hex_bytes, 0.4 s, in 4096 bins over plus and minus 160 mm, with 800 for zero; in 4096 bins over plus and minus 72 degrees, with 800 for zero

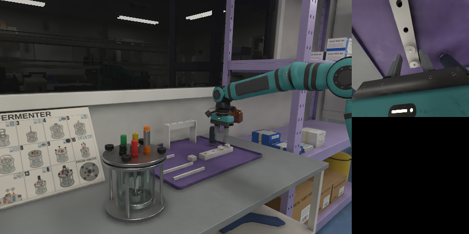R 233 329 1168, 0 100 0, -65 0 76, 44. Base. Camera 1212, 0 19 98, 100 -2 0

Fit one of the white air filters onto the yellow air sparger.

7FA7FF98680080080099F800800800
